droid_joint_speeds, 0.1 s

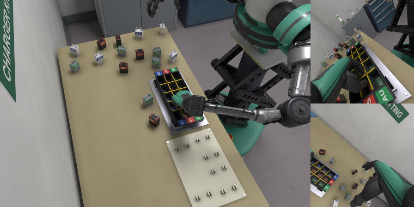R joints 116 52 -73 121 80 -97 67, 451 -128 1132, 0 0 -100, 100 0 0, 96, tips 15 -12 123, 23 106 124, 6 106 125, -10 40 71, -21 38 71. L joints 60 51 -56 91 106 -76 -69, 482 161 844, -2 -9 -100, 13 99 -9, 15, tips 15 -33 124, 23 -65 126, 6 -61 125, -10 -41 64, -22 -39 60. Torso joints 221. Base. Camera 857 701 1751, -24 -54 -80, -92 40 0

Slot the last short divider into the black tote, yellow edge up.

[0.00, 0.00, 0.00, 0.00, 0.00, 0.00, 0.00, 0.00, 0.000, 0.000, 0.000, 0.000, 0.000, 0.000, 0.000, 0.000, 0.000, -0.005, 0.005, -0.017, 0.005, -0.017, 0.002, 0.00, 0.00, 0.00, 0.00, 0.00, 0.00, 0.00, 0.84, 0.000, 0.000, 0.000, 0.002, 0.018, -0.004, 0.000, 0.000, 0.000, 0.000, 0.000, 0.000, 0.000, 0.000, 0.000, 0.000, 0.000, 0.000, 0.00]
